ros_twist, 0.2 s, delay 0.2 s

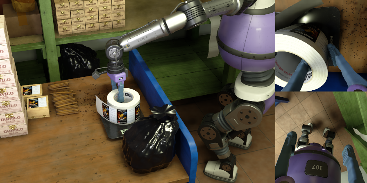R 375 35 297, 0 0 -100, 0 -100 0, 100. L 359 772 73, -10 7 -99, 82 -56 -12, 27. Camera -321 1921 1044, 37 -73 -58, -89 -46 1

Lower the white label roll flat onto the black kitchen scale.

right_twist: {linear: {x: 0.000, y: 0.000, z: 0.000}, angular: {x: 0.00, y: 0.00, z: 0.00}}
right_gripper: {position: 0.100}
left_twist: {linear: {x: -0.001, y: 0.001, z: -0.010}, angular: {x: -0.03, y: -0.04, z: 0.00}}
left_gripper: {position: 0.062}
